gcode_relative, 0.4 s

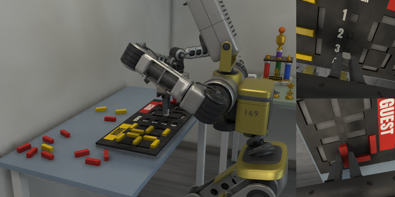R 331 -287 76, 0 0 -100, 100 -1 0, 15. L 305 -78 76, -1 0 -100, 0 -100 0, 17. Base. Camera -183 1239 592, 38 -87 -31, -92 -40 0

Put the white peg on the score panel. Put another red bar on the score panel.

T1 G91 G1 X0.2 Y-0.1 Z-3.1 A0.0 B0.0 C0.0 S0.0
T2 G91 G1 X0.3 Y0.1 Z-3.0 A0.0 B0.0 C0.0 S0.0
M100 (base) 0.2 0.0 0.1
